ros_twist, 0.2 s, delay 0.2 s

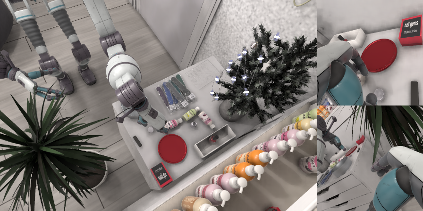R 428 -86 32, 16 92 -35, 98 -17 -1, 119, tips 21 -14 152, 30 130 154, 6 130 155. L 869 200 61, -1 -1 -100, -79 -61 1, 27, tips 24 -26 133, 25 -91 135, 8 -54 93. Camera 1056 7 932, -28 29 -91, 52 85 11

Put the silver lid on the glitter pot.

right_twist: {linear: {x: 0.003, y: 0.004, z: -0.019}, angular: {x: -0.04, y: -0.01, z: 0.00}}
right_gripper: {position: 0.119}
right_thumb: {thumb_x: 0.000, thumb_y: 0.000, thumb_z: 0.000}
right_index: {index_x: 0.000, index_y: 0.000, index_z: 0.000}
right_middle: {middle_x: 0.000, middle_y: 0.000, middle_z: 0.000}
left_twist: {linear: {x: 0.004, y: 0.002, z: -0.012}, angular: {x: 0.00, y: -0.04, z: 0.00}}
left_gripper: {position: 0.027}
left_thumb: {thumb_x: 0.000, thumb_y: 0.000, thumb_z: 0.000}
left_index: {index_x: 0.000, index_y: 0.000, index_z: 0.000}
left_middle: {middle_x: 0.000, middle_y: 0.000, middle_z: 0.000}
